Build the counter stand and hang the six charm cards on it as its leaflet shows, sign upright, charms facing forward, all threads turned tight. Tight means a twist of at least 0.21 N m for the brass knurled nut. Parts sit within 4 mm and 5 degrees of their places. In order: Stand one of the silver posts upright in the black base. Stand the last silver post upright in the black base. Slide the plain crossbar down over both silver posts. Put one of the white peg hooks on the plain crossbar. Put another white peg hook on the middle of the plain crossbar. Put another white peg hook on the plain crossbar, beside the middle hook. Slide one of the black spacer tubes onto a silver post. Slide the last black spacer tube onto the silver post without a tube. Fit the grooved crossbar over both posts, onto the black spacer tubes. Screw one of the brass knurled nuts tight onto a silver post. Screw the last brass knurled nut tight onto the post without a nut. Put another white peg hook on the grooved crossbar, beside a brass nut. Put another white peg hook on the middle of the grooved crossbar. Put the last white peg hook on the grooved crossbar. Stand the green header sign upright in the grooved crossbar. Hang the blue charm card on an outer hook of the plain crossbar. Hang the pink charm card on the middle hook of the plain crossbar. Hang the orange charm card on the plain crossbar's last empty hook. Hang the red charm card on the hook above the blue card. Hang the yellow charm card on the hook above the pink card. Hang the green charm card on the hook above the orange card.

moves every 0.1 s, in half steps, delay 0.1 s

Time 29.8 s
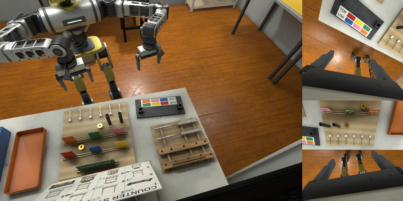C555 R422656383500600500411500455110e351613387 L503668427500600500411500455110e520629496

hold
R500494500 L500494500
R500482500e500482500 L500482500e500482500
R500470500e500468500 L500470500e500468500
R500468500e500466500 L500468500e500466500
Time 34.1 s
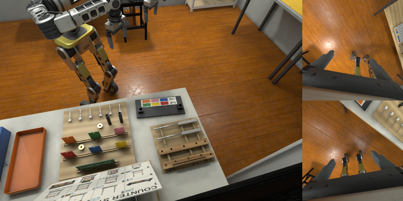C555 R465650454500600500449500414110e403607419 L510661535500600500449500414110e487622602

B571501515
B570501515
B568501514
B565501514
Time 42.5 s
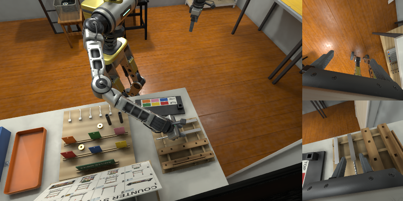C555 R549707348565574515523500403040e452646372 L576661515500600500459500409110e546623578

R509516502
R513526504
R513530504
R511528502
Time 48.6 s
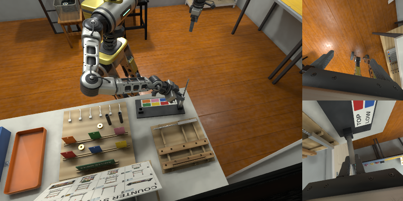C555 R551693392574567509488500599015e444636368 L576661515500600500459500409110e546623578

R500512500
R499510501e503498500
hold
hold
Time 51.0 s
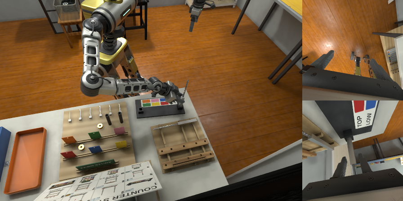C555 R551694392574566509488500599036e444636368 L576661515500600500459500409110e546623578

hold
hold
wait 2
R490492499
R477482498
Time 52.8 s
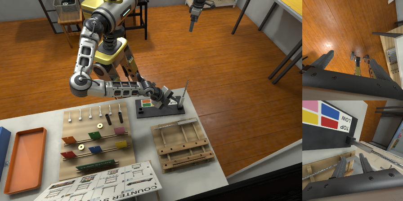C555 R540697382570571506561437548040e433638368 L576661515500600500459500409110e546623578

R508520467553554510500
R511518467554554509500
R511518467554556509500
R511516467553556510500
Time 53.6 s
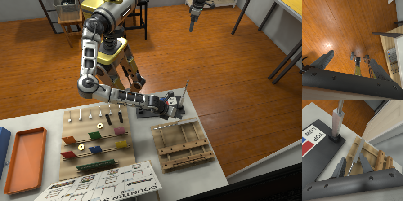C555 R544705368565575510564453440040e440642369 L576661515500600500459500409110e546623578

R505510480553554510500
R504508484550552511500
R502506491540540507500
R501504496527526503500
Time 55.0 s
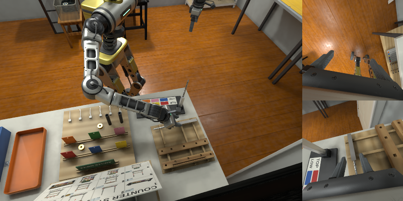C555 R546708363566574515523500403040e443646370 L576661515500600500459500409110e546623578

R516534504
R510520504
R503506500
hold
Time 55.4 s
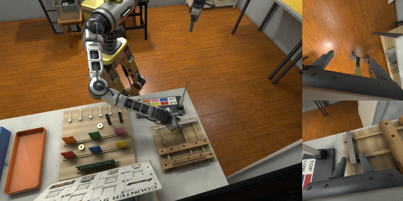C555 R549715364564575516524500403040e448649372 L576661515500600500459500409110e546623578

hold
R500500500500500500460
hold
hold
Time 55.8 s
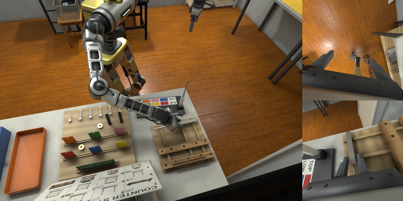C555 R549715364565575516524500403015e448649372 L576661515500600500459500409110e546623578

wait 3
R500486500
R500472500501502501500
R497466500506508505500
R492472500512516511500e498472490
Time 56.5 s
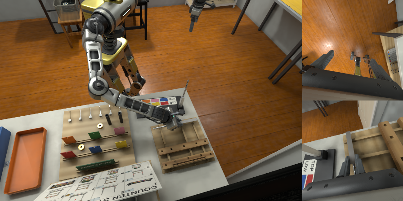C555 R549712364564575516523501403015e448648372 L576661515500600500459500409110e546623578

R479474505524530522500
R466470510532546530500
R454470515534556534500
R447470516534560534500
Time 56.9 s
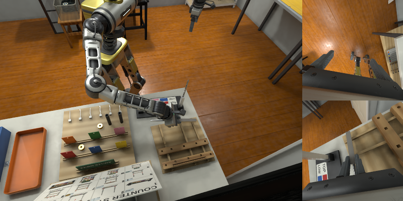C555 R545706365556582515500518402015e446641369 L576661515500600500459500409110e546623578

R443470518532562530500
R440470518531566528500
R439474520529568524500
R440474521528570520500
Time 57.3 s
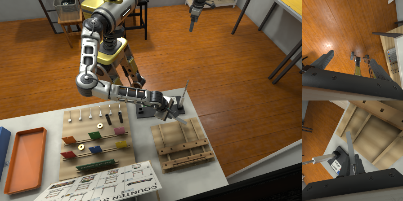C555 R533700368542590512451534420015e439635367 L576661515500600500459500409110e546623578

R440474521528572517500
R442474522527572512500
R443478521529572507500
R443480521529572504500
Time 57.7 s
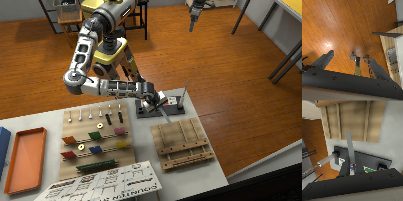C555 R520694373537593510415538463015e429632367 L576661515500600500459500409110e546623578

R446480521530572500500
R450482522529572494500
R454482520532570492500
R456482519535568489500
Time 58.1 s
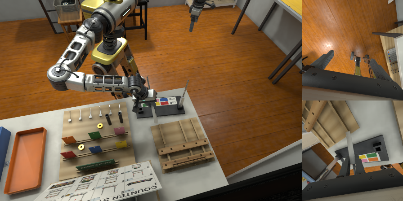C555 R508690377542590509410540520015e414628370 L576661515500600500459500409110e546623578

R458484516538566486500
R460488517539564484500e433478531
R465488517543562483500e438482535
R470488515546560480500
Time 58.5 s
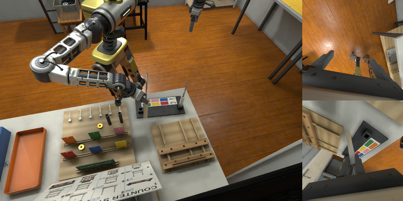C555 R499687381555583509437535569015e399622376 L576661515500600500459500409110e546623578

R472494513547556481500
R478496509547550481500
R489498506538538486500
R494502503527526492500
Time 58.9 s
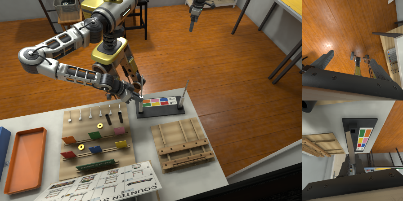C555 R493685384570571509476511596015e388618383 L576661515500600500459500409110e546623578

R499502501514512497500
hold
hold
hold
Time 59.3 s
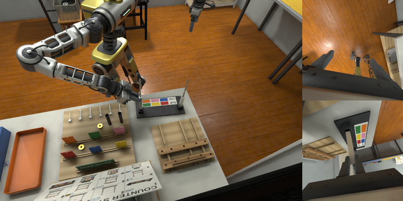C555 R492686385574566509488500599015e387618384 L576661515500600500459500409110e546623578

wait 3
R500502500
R500506500
R499510501500500497500
R499512501
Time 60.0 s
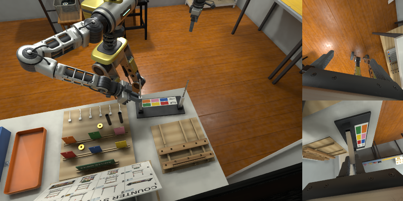C555 R493686384574566509488500599015e387618384 L576661515500600500459500409110e546623578

R500512500
R500512500
R500512500
R500510500
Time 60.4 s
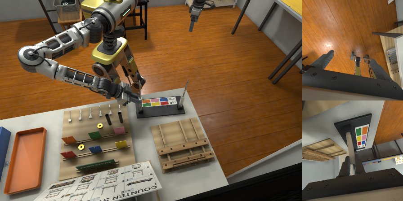C555 R492689385575566509488500599015e388618383 L576661515500600500459500409110e546623578

R500510500
R500510500
R500510500
R500510500
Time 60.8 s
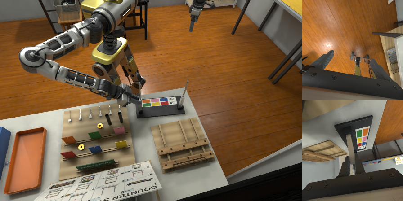C555 R492692384575566509488500599015e389618382 L576661515500600500459500409110e546623578

R500512500
R500512500
R500510500
R500508500
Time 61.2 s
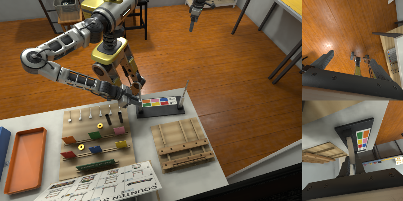C555 R492694384575566509488500599015e390619381 L576661515500600500459500409110e546623578

R500506500
hold
R500500500
hold
hold
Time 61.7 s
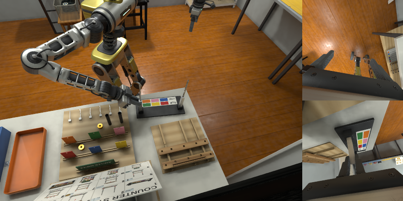C555 R492694385575566509488500599015e391619381 L576661515500600500459500409110e546623578

hold
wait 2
R500500500500500500521
hold
hold
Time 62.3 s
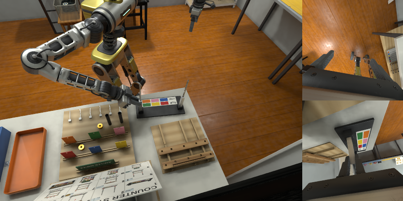C555 R492694385575566509488500599030e391619381 L576661515500600500459500409110e546623578

hold
hold
hold
hold
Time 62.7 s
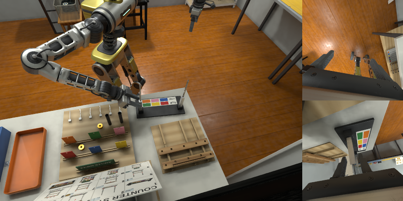C555 R492694385575566509488500599036e391619381 L576661515500600500459500409110e546623578

hold
hold
hold
hold
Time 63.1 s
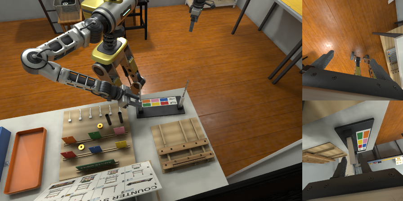C555 R492694385575566509488500599036e391619381 L576661515500600500459500409110e546623578

R490492499
R479482497
R469472496
R462464495499500501520
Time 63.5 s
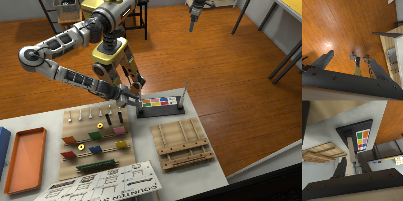C555 R489692384575566509488500599036e388618383 L576661515500600500459500409110e546623578

R449452491
R443442488
R453450492501500499500
R470466494
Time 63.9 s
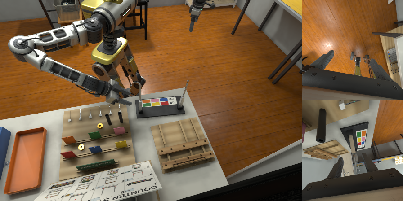C555 R478681382575566508488501599056e376616396 L576661515500600500459500409110e546623578

R486484495
hold
R500500500
hold
B501500499
B508500493
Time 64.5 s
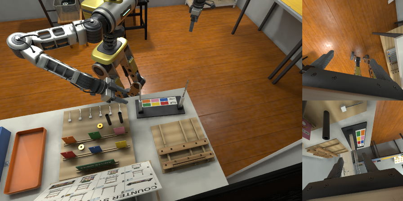C555 R476678382575566509488500599056e372617402 L576661515500600500459500409110e546623578

B522500482
B537499469
B549498460
R500502497 L503502494 B557498454
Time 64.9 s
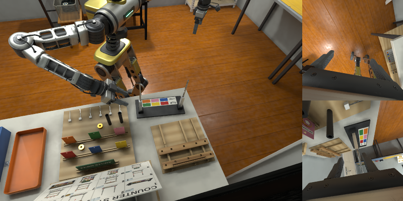C555 R477678377575566505493500600056e375617402 L584661505500600500454500411110e557623570

L500500497 B559498452
B555497454
B546498461
B534499471
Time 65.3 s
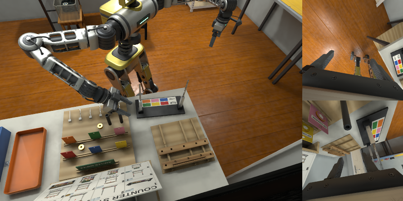C555 R482678362575566495507500600056e384617402 L606662473500600500442500418110e588623541

B519500483
R500498503 L499498504
hold
hold
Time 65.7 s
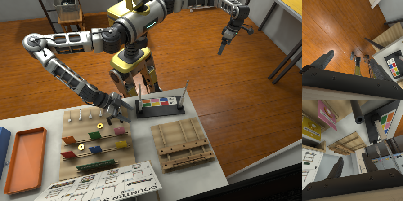C555 R483678355575566490513500599056e387617401 L613662459500600500438500422110e600623529

hold
hold
hold
R500500500
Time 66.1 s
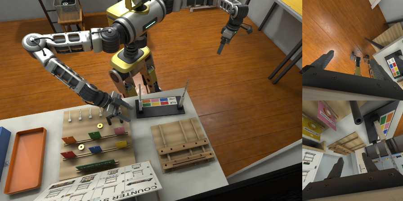C555 R483678356575566490512500599056e387617401 L613661460500600500438500422110e599623529

hold
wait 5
R503502500493490502500
R508504500485478505500
R515506498475462510500
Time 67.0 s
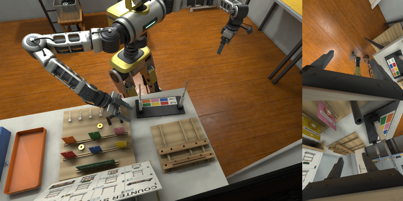C555 R483678356575566491510502599056e387617401 L613661460500600500438500422110e599623529

R521510495468450514500
R527514492464442516500
R532516492464438519500
R535518491465436520500
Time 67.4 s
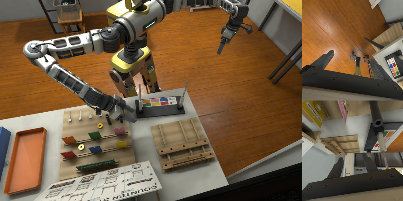C555 R487680355569572501475523594056e391620391 L613661460500600500438500422110e599623529

R539520490468436520500
R545522487470436521500
R547524484473434521500
R552526482475434521500
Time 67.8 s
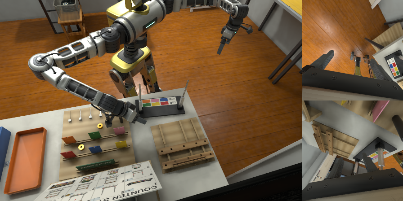C555 R496684353554583512431536563056e402622374 L613661460500600500438500422110e599623529

R554526482477434519500
R557526479480432519500
R558526478481430521500e609512440
R564526477484430518500e618510451
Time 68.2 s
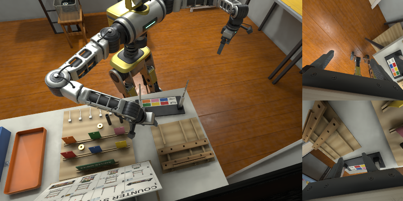C555 R507690348532593520406530514056e422627359 L613661460500600500438500422110e599623529

R567526474485430516500
R567528474488428513500
R568528473488426510500
R570526474490426507500
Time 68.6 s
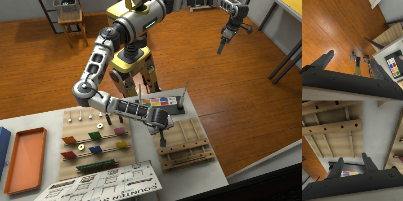C555 R521696343509597521409517461056e447629350 L613661460500600500438500422110e599623529

R570524474492426506500
R567522474490426502500
R564522475491426498500e591506519
R560520473491426495500
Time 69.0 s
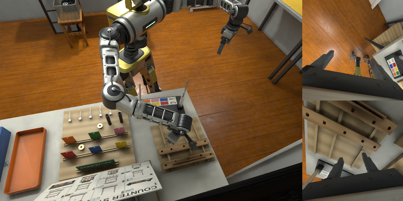C555 R536701337495599515443510418056e472633351 L613661460500600500438500422110e599623529

R556518475491426492500
R547518481490428488500
R539514484491432486500
R525510488491448489500
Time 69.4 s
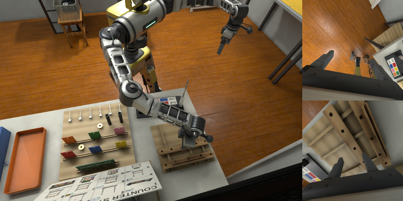C555 R548705333494600506494506400056e485635355 L613661460500600500438500422110e599623529

R512506492493466490500
R503502497497482494500
hold
hold
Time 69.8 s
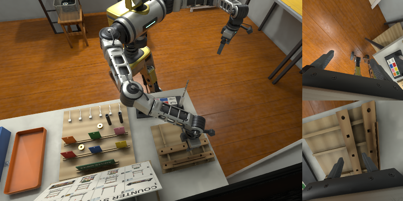C555 R551707331500600500523500403056e486636356 L613661460500600500438500422110e599623529

hold
hold
R500500500
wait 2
R500510500
R500522500
R500534500
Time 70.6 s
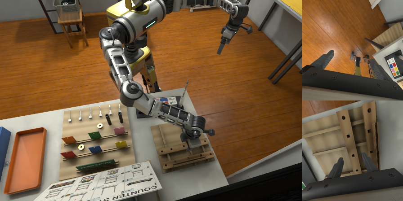C555 R551707331500600500523500403056e486636356 L613661460500600500438500422110e599623529

R501538499499500499500
R501534499e510510504
R499526499
R500512500
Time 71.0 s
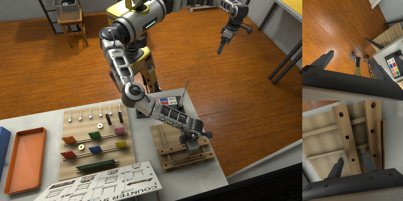C555 R551715331500600500523500403056e487639357 L613661460500600500438500422110e599623529

hold
hold
R500500500500500500460
R500500500500500500460
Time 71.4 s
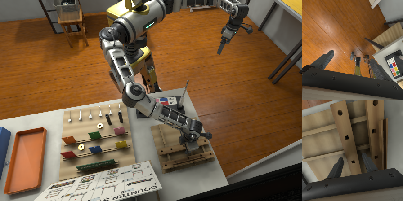C555 R551717331500600500523500403056e488640357 L613661460500600500438500422110e599623529

R500500500500500500460
R500500500500500500490
R500500500500500500490
R500500500500500500490
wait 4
R500486500
R500468500
R497448506
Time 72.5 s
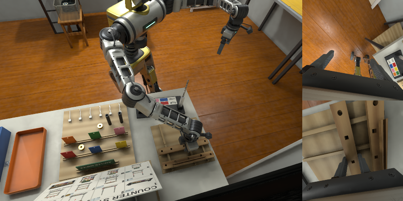C555 R551716331500600500523500403031e487639357 L613661460500600500438500422110e599623529

R494434516500502500500
R486420533
R475414551500502500500
R470412559501504501500e448454482
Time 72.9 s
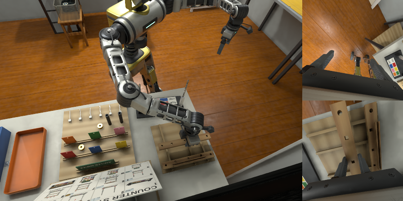C555 R550702334501600500522499403031e481633353 L613661460500600500438500422110e599623529

R466414561501504501500e454452485
R464412560
R461412557501504501500
R461408551
